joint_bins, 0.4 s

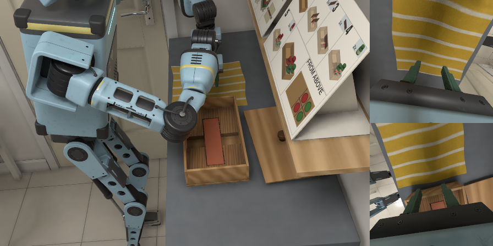R joints 74 18 -68 104 69 -97 -11, 405 -3 122, 1 20 -98, 100 -2 0, 50. L joints 87 42 -84 112 77 -94 -22, 412 187 106, 0 7 -100, -100 3 1, 53. Torso joints 501. Camera 410 -1194 1038, -7 73 -68, 99 -1 -10

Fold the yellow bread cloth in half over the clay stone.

115 107 111 100 106 147 125 115 116 139 110 121 105 143 114 115 128
